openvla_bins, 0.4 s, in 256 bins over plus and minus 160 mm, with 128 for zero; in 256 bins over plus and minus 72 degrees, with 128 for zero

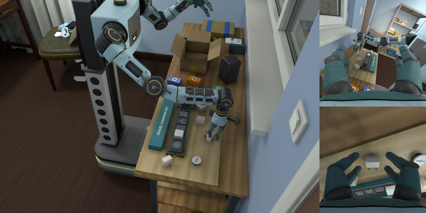R 276 123 1258, -2 72 69, -49 59 -63, 57, tips 19 -37 131, 19 36 131, -19 37 131, -19 -36 131. L 213 -539 1414, -10 74 -67, -94 -28 -17, 112, tips 19 66 131, 19 -66 131, -19 -66 131, -19 66 131. Base. Camera 1045, 0 -72 -69

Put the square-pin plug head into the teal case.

128 142 141 128 128 128 104 128 135 128 128 124 128 128 122 128 128 135 128 128 128 128 128 128 128 255 128 128 128 128 128 128 128 128 128 128 128 128 128 128 128
